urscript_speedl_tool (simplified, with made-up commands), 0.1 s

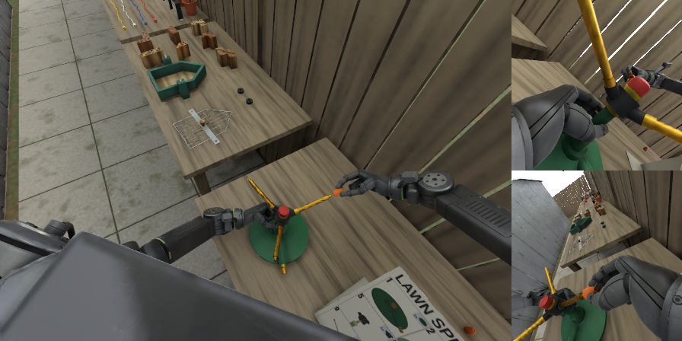R 233 554 304, -87 43 -26, -15 27 95, 9, tips 12 29 104, 20 50 105, 5 50 105, -9 36 47, -18 35 43. L 74 670 259, 86 4 -51, -51 1 -86, 16, tips 13 -25 104, 21 -53 105, 5 -53 105, -9 -36 47, -18 -35 43. Base. Camera 768, 0 83 56, 100 0 0

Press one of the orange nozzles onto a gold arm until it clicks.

right: speedl(in_tool([-0.001, -0.009, 0.010, -0.22, -0.07, 0.04]), a=5)
right: rq_move(255)
right: set_thumb([0.000, 0.000, 0.000])
right: set_index([0.000, 0.000, 0.000])
right: set_middle([0.000, 0.000, 0.000])
right: set_ring([0.000, 0.000, 0.000])
right: set_little([0.000, 0.000, 0.000])
left: speedl(in_tool([0.000, 0.000, 0.000, 0.00, 0.00, 0.00]), a=5)
left: rq_move(254)
left: set_thumb([0.000, 0.000, 0.000])
left: set_index([0.000, 0.000, 0.000])
left: set_middle([0.000, 0.000, 0.000])
left: set_ring([0.000, 0.000, 0.000])
left: set_little([0.000, 0.000, 0.000])
set_base([0.000, 0.000, 0.00])
